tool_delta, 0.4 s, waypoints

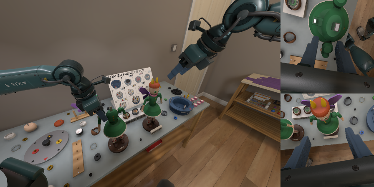R 147 134 355, -35 81 47, 80 0 60, 65. L -159 297 287, 21 97 14, 53 1 -85, 31. Base. Camera 1287, 0 54 84, 100 0 0

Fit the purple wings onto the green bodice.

R500500501501500499500 L497495453499500499500 B500500500
